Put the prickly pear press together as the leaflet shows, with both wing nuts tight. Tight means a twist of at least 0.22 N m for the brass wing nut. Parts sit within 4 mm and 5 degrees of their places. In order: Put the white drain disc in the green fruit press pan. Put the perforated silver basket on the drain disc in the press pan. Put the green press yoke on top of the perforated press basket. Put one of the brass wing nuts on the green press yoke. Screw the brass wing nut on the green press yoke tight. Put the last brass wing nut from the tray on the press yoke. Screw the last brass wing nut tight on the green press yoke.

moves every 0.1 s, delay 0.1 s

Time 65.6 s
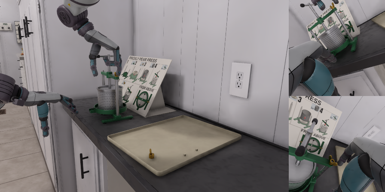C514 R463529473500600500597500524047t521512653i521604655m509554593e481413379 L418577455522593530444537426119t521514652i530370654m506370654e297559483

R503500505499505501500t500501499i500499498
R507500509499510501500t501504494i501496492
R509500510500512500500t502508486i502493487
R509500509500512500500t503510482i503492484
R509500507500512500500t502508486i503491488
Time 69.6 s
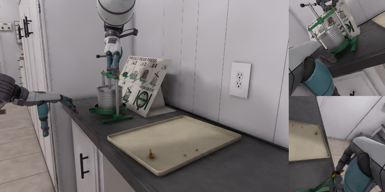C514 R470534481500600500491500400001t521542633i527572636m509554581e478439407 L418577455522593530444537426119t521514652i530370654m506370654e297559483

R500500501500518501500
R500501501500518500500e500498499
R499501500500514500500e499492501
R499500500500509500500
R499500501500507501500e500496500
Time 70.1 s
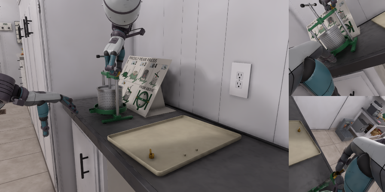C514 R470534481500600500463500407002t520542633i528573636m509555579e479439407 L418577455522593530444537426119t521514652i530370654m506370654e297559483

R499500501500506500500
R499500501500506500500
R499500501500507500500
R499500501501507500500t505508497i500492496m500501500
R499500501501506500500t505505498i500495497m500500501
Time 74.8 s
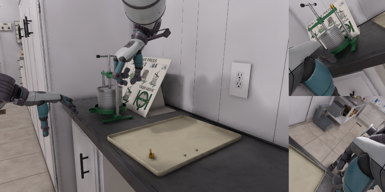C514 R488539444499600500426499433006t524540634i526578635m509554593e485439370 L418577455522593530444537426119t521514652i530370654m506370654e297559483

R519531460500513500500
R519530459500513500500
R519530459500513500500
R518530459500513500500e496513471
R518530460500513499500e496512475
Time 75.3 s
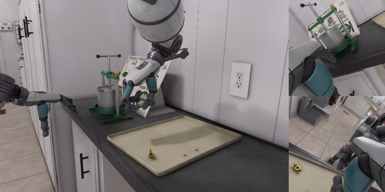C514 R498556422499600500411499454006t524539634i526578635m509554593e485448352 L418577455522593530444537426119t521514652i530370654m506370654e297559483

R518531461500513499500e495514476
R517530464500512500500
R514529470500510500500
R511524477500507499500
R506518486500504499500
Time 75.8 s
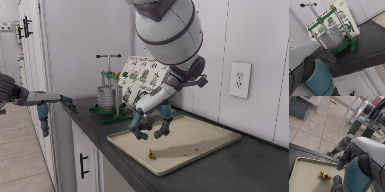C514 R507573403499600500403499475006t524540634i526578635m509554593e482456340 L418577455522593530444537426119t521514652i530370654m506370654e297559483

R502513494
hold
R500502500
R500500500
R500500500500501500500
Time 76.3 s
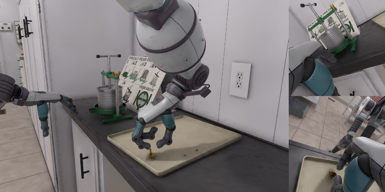C514 R509577400499600500403500477006t524540634i526578635m509554593e481459339 L418577455522593530444537426119t521514652i530370654m506370654e297559483

hold
hold
R498503500
R496505500
R496510500
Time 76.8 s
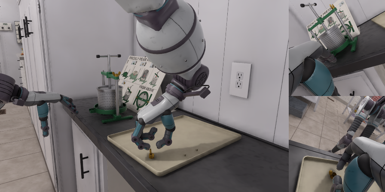C514 R508578400499600500403499478006t524540634i526578635m509554593e481459339 L418577455522593530444537426119t521514652i530370654m506370654e297559483

R497513501
R498513501
R499508500500501499500
R499504499
hold
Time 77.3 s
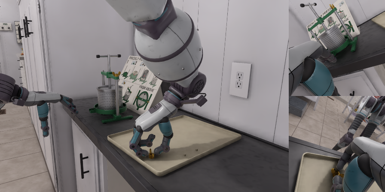C514 R507583401500600500402500478006t524540634i526578635m509554593e481462340 L418577455522593530444537426119t521514652i530370654m506370654e297559483

R500500500
Rt500504500i500496500
Rt500506500i501495500
Ri501495500
Rt500499500i500499500
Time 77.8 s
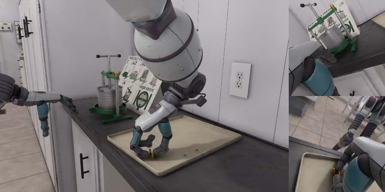C514 R507583401500600500402500478001t524543634i527574636m509554593e481463340 L418577455522593530444537426119t521514652i530370654m506370654e297559483

Rt500500498i500498498m500500499
Rt501502498i501497498m500500496
Rt501503498
Rt501503499m500500496
Ri500497499m500500496
Rm500500496
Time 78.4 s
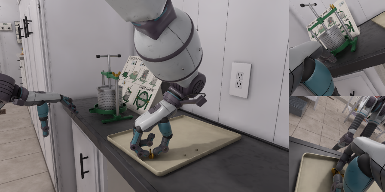C514 R507583401500600500402500478001t524543633i527573635m509554589e481462340 L418577455522593530444537426119t521514652i530370654m506370654e297559483

Rm500500496
Rm500500497
R500499500
R500498500
R500496500
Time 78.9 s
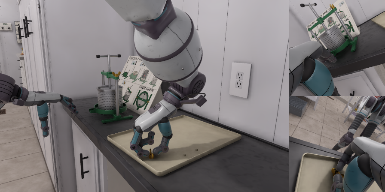C514 R507583401500600500402500478000t524543633i527573635m509554583e481462340 L418577455522593530444537426119t521514652i530370654m506370654e297559483

R500491501500499500500t500504499i500497499m500501498
R500485502m500501497
R497479506500497500500e502486500
R494474513500494501500t500504498m500500498e503483504
R490469522500489501500i501496498e504482510
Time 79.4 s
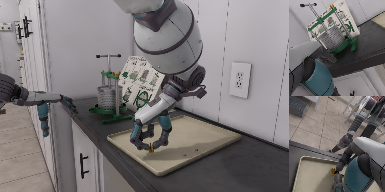C514 R506577402500600501403500476000t524543633i527573635m509555580e481458338 L418577455522593530444537426119t521514652i530370654m506370654e297559483

R486468531500485500500
R483466537500482500500
R481468539499481500500
R481468541499480500500
R482469540500480501500e505481535
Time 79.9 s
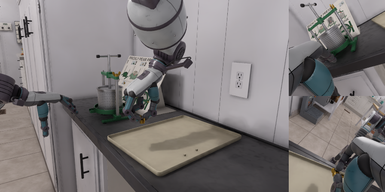C514 R498559418500600501414501449000t524543633i527573635m509555579e484449348 L417577455522593530444537426119t521514652i530370654m506370654e297559483

R481469540500480501500
R481468540499480500500
R481469540499480500500
R481468541500480500500
R481468541500480500500
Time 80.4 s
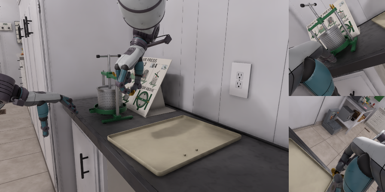C514 R488542440500600500439500420000t524543633i527573635m509555579e486439367 L418577455522593530444537426119t521514652i530370654m506370654e297559483

R481469540500480500500e496480539
R481469540500480500500e494478540
R481468540500480500500
R481468540500480500500e489472541
R481468540500480500500e485465543
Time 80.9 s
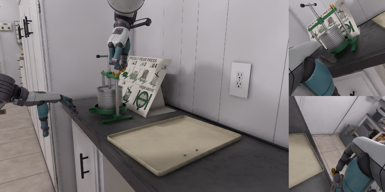C514 R477524462500600501474501403000t524543633i527573635m509555579e483428388 L418577455522593530444538426119t521514652i530370654m506370654e297559483

R480469541500480500500e483469541
R480472542500480500500
R480478543500479500500
R479484544500477500500
R478490547501476500500
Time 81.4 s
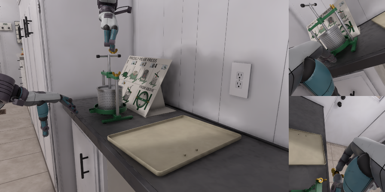C514 R466509485499600500513500401000t524543633i527573635m509555579e474415410 L417577455522593530444538426119t521514652i530370654m506370654e297559483

R477496548501476500500
R477504547501477499500e478501541
R479511545501478499500e482512536
R482522538501481500500e493538526
R486534529501485500500e500557517
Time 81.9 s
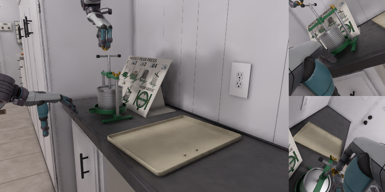C514 R454508510499600499555500416000t524543633i527573635m509555579e463416431 L417577455522593530445538426119t521514652i530370654m506370654e297559483

R491539520501489500500e502561510
R496539512501493499500e502558504
R498534506e501548500
R499522502502499499500e501531498
R499512500e501517497
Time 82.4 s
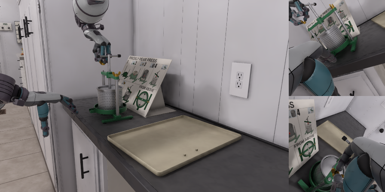C514 R449526521499600499569500428000t524543633i527573635m509555579e463446437 L418577455522593530444537426119t521514652i530370654m506370654e297560483

R499507499
hold
R500501499
hold
R501501500
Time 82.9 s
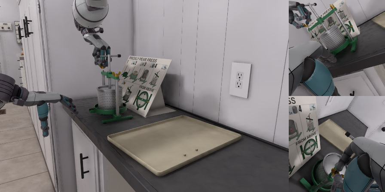C514 R448530521499600500569501428000t524543633i527573635m509555579e463450437 L418577455522593530444537426119t521514652i530370654m506370654e297559483

R501503500499500501500
R500504499499500502500
R500503500
R501503500499500501500
R500503500
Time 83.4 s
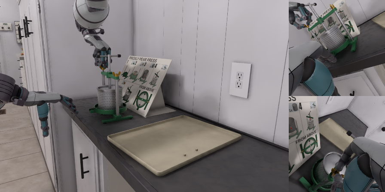C514 R449531521497600499569501428000t524543633i527573635m509555579e463451437 L418577455522593530444537426119t521514652i530370654m506370654e297559483

R500503500500500500500
R500503500
R501503500
R500500500
hold
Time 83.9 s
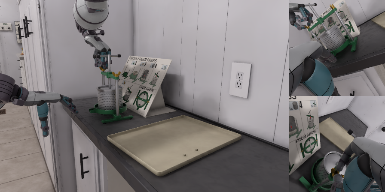C514 R448532521497600499569501428000t524543633i527573635m509555579e463451437 L417577455522593530444537426119t521514652i530370654m506370654e297559483

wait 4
R500499500t500503499i500498499
Rt500501500i500499500
R500498500t500499500i500501500
hold
R500497501t500498500i500502500
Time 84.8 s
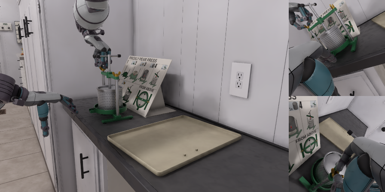C514 R448532521497600499569501428001t524543633i527573635m509555579e463451437 L418577455522593530444537426119t521514652i530370654m506370654e297559483

R499497502t500496500i499504500m500499505
R498497503t500493500i499508500m500500507
R497498503500500499500t500490500i499510500m500500507
R498497503t500489500i499511500m500500507
R498497503t500489500i498511500m500499506
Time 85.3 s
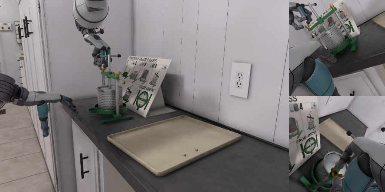C514 R448530522498600499569501428014t524534633i526583635m509555587e462450438 L418577455522593530444537426119t521514652i530370654m506370654e297559483

R498497502t500489505i498511504m500500505
R498498502t498489511i497510510
R498497503t496489515i497508514
R498497503501500499500t498492513i498507514
R498497503t500495509
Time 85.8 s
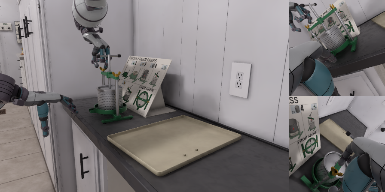C514 R447529523498600499569501428041t521516647i522600648m509555592e461450439 L418577455522593530444537426119t521514652i530370654m506370654e297559483

R498498502t502498504i500503504
R498498502
R498499503t501499501
R497500503
R497500503t498499500
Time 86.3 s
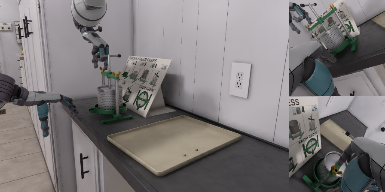C514 R446528525499600500569501428047t523512653i521604654m509555592e460449440 L418577455522593530444537426119t521514652i530370654m506370654e297559483

R498500503500500499500
R497500502t499500500
R488500500
R479500500
R478501509
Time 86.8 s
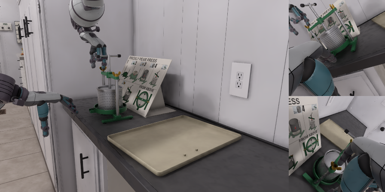C514 R441528526500600500569500428047t521512653i521604654m509555592e459449442 L418577455522593530444537426119t521514652i530370654m506370654e297559483

R485501519
R498501524
R511500522i501496501
R521500511i501495501
R525500498
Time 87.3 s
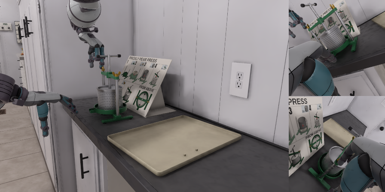C514 R439528535499600499569500428047t521512653i521604655m509555592e452450450 L417577455522593530444537426119t521514652i530370654m506370654e297559483

R520501484i501500500
R510501476i501503500
R495501476
R483500482i500507500
R476500495i499505499
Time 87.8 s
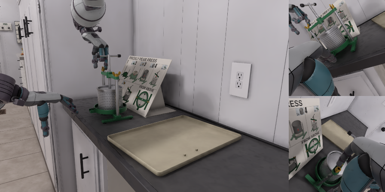C514 R444528526500600500569500428046t522512653i523602655m509555593e458449443 L418577455522593530444537426119t521514652i530370654m506370654e297559483

R476501509i498502499
R485501520
R497501524i499496500
R512500520i500494500
R522500511i501493501
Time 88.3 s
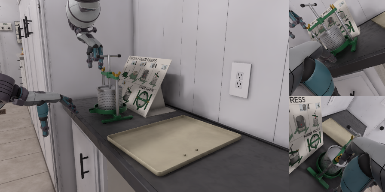C514 R437528533499600499569500428049t521512653i520608654m509555593e453450449 L417577455522593530444537426119t521514652i530370654m506370654e297559483

R524500496i501495500
R520501483i501499500
R508501476i501502500
R494501475i501506501
R482500484i500507501
